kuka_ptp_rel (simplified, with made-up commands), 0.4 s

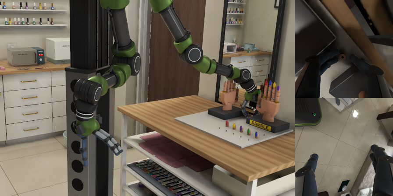R joints 86 -36 125 -10 -90 -86, 142 -371 102, 50 0 -87, 87 0 50, 126, tips 0 -75 146, 12 74 147, -12 74 147. L joints 43 27 47 23 -36 133, 536 627 36, -1 15 -99, 98 22 3, 25, tips 0 21 145, 12 -20 147, -12 -21 146. Torso joints 776. Base. Camera 708 -1375 637, -36 89 -27, 92 38 4

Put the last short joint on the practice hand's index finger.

L: PTP_REL {A1 -0.05, A2 0.09, A3 -0.22, A4 0.04, A5 0.13, A6 -0.03}
L: GRIP(12.1)
L: SET_thumb({thumb_x 0.0, thumb_y -5.2, thumb_z 0.0})
L: SET_index({index_x 0.0, index_y 5.9, index_z 0.0})
L: SET_middle({middle_x 0.0, middle_y 4.7, middle_z 0.0})
